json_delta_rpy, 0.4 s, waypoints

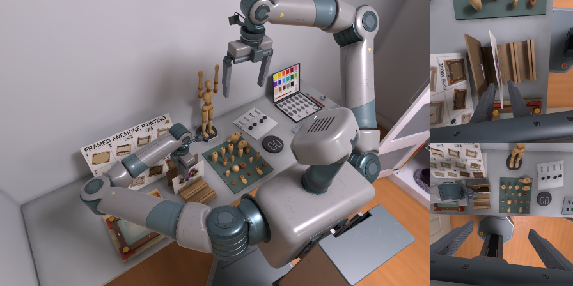R 442 -22 600, 0 0 -100, 0 -100 0, 128. L 499 197 150, -1 0 -100, -98 -21 0, 29. Base. Camera -121 415 1132, 56 -33 -76, -47 -88 5

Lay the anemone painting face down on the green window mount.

{"right": {"position": {"x": -0.7, "y": 0.4, "z": 0.2}, "rotation": {"roll": 0.0, "pitch": -0.1, "yaw": 0.0}}, "left": {"position": {"x": 1.8, "y": 0.3, "z": -16.1}, "rotation": {"roll": 0.0, "pitch": -0.3, "yaw": 0.0}}, "base": {"forward": 0.2, "left": -0.4, "turn_left": 0.0}}
